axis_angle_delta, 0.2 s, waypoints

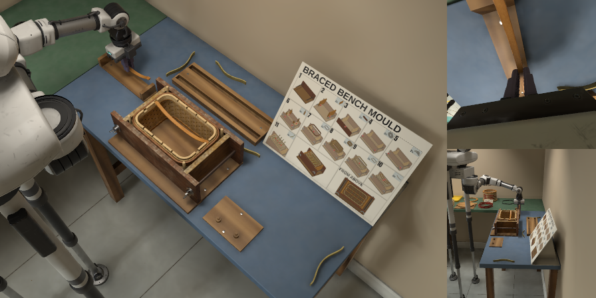R 583 415 52, 0 0 -100, 98 21 0, 10. Base. Camera 219 -701 1264, 30 45 -84, 82 -57 -1

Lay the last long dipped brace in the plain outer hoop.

position: -0.1 -0.5 5.0; rotation: -0.18 0.98 0.00 1.4; gripper: 0.0
base: 0.0 0.0 0.0
